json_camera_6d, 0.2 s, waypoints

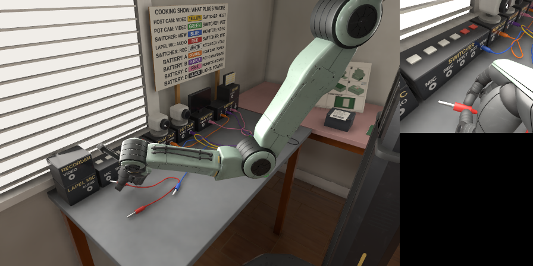R -265 184 887, -49 77 42, 30 -30 91, 0, tips 23 43 128, 25 68 131, 8 54 76, -14 52 68. Base. Camera 635, 1 -88 -48
{"arm": {"position": [-0.265, 0.184, 0.887], "rotation": [-0.820, -0.566, 0.083, 0.300, -0.301, 0.905], "gripper": 0.000, "thumb": [0.023, 0.043, 0.128], "index": [0.025, 0.068, 0.131], "middle": [0.008, 0.054, 0.076], "ring": [-0.014, 0.052, 0.068]}, "base": [0.000, 0.000, 0.000]}

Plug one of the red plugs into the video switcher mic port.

{"arm": {"position": [-0.278, 0.195, 0.906], "rotation": [-0.661, -0.677, 0.323, 0.586, -0.197, 0.786], "gripper": 0.000, "thumb": [0.025, 0.065, 0.115], "index": [0.029, 0.046, 0.116], "middle": [0.008, 0.053, 0.076], "ring": [-0.014, 0.051, 0.068]}, "base": [0.000, 0.000, -0.001]}
